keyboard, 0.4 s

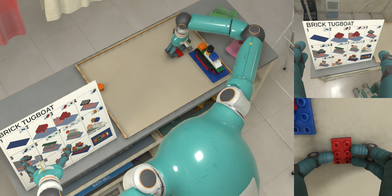R 232 1710 1194, -1 100 -1, -80 -1 -60, 27, tips 0 -24 129, 12 20 131, -12 20 130. L -254 1341 518, -22 58 78, 93 -11 35, 126, tips 0 75 145, 12 -74 147, -12 -74 147. Base. Camera 1720, 4 87 48, 100 -5 0

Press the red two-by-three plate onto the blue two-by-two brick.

R> d5 r41 s3 x16 thumb 0 3 0 index 0 -3 -1 middle 0 -3 -1
